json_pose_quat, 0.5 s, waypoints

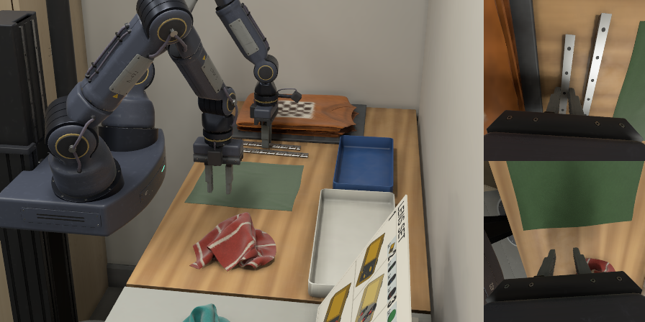R 341 -18 72, 0 0 -100, 100 -1 0, 34. L 390 406 15, 0 -1 -100, -7 -100 0, 15. Base. Camera 703 -1640 893, -17 90 -41, 98 18 -1
{"right": {"position": [0.341, -0.018, 0.072], "rotation": [0.001, -0.712, -0.703, -0.001], "gripper": 0.034}, "left": {"position": [0.390, 0.406, 0.015], "rotation": [0.002, 0.999, -0.036, 0.002], "gripper": 0.015}, "base": [0.000, 0.000, 0.000]}

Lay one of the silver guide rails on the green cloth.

{"right": {"rotation": [0.001, -0.712, -0.702, -0.001]}, "left": {"position": [0.394, 0.398, 0.046], "rotation": [0.002, 0.998, -0.062, 0.002], "gripper": 0.000}}
